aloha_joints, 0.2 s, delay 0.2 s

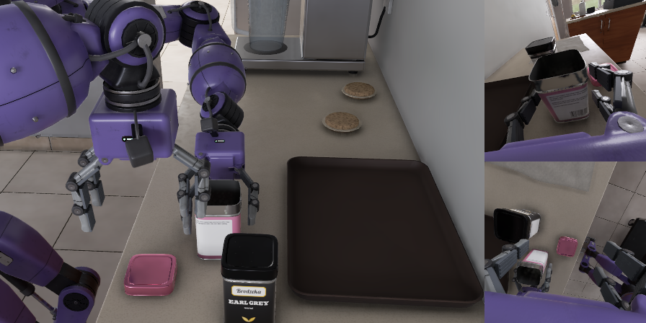R joints 10 108 40 114 112 -100 -55, 447 -360 179, 0 0 -100, -100 -4 0, 128. L joints 103 53 -84 109 -49 8 -55, 526 -205 59, 4 -95 -31, -100 -4 0, 98. Torso joints 377. Camera 592 -901 594, -3 85 -52, 100 4 0
[1.806, 0.922, -1.461, 1.909, -0.848, 0.135, -0.954, 0.76, 0.180, 1.883, 0.697, 1.985, 1.952, -1.740, -0.959, 1.00, 0.377]

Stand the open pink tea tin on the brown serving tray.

[1.784, 0.915, -1.453, 1.901, -0.854, 0.137, -0.966, 0.45, 0.178, 1.887, 0.696, 1.987, 1.950, -1.737, -0.956, 1.00, 0.377]
